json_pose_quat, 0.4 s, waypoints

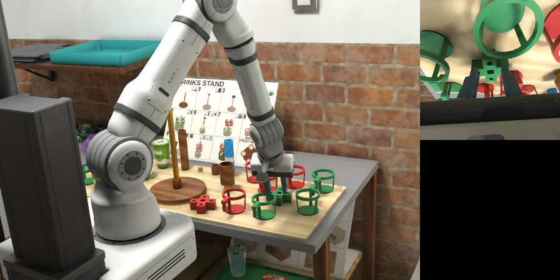R 538 -120 63, 41 12 -90, -27 96 0, 35. Camera -749 -794 714, 78 54 -32, 54 -84 -8
{"arm": {"position": [0.538, -0.120, 0.063], "rotation": [0.216, -0.134, 0.967, 0.030], "gripper": 0.035}}

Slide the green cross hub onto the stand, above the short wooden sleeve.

{"arm": {"position": [0.539, -0.121, 0.033], "gripper": 0.034}}
